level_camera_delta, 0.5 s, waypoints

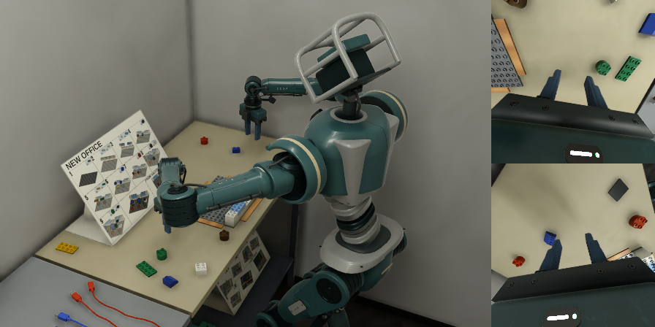R 36 998 1840, 1 100 1, 65 0 -76, 46. L -212 1026 1298, -1 100 0, -64 0 -77, 46. Base. Camera 1103, 0 52 85, 100 -1 0

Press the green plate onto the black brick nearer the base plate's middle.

R500500500 L426528381500518500500 B500500500
